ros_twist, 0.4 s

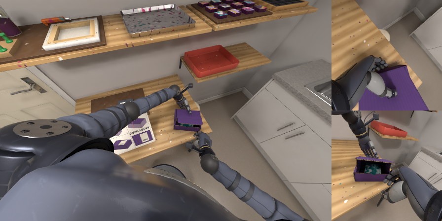R 372 -54 139, 18 34 -92, 98 -17 12, 23, tips 15 28 124, 22 66 125, 4 66 125, -12 66 121, -27 68 109. L 588 30 93, -34 -69 -64, -75 -21 62, 79, tips 16 0 124, 21 -94 125, 4 -94 125, -13 -95 121, -28 -96 107. Base. Head 22 58. Camera 114 26 796, 49 20 -85, 37 -93 0

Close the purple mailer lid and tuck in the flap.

right_twist: {linear: {x: -0.032, y: 0.049, z: -0.020}, angular: {x: -0.50, y: 0.02, z: 0.53}}
right_gripper: {position: 0.023}
right_thumb: {thumb_x: 0.000, thumb_y: 0.000, thumb_z: 0.000}
right_index: {index_x: 0.000, index_y: 0.000, index_z: 0.000}
right_middle: {middle_x: 0.000, middle_y: 0.000, middle_z: 0.000}
right_ring: {ring_x: 0.000, ring_y: 0.000, ring_z: 0.000}
right_little: {little_x: 0.000, little_y: 0.000, little_z: 0.000}
left_twist: {linear: {x: -0.014, y: -0.005, z: -0.012}, angular: {x: 0.10, y: -0.34, z: 0.00}}
left_gripper: {position: 0.079}
left_thumb: {thumb_x: -0.005, thumb_y: -0.001, thumb_z: 0.000}
left_index: {index_x: 0.000, index_y: 0.000, index_z: 0.000}
left_middle: {middle_x: 0.000, middle_y: 0.000, middle_z: 0.000}
left_ring: {ring_x: 0.000, ring_y: 0.000, ring_z: 0.000}
left_little: {little_x: 0.000, little_y: 0.000, little_z: 0.000}
cmd_vel: {linear: {x: 0.000, y: 0.000}, angular: {z: 0.000}}
head: {pan: 0.00, tilt: 0.00}
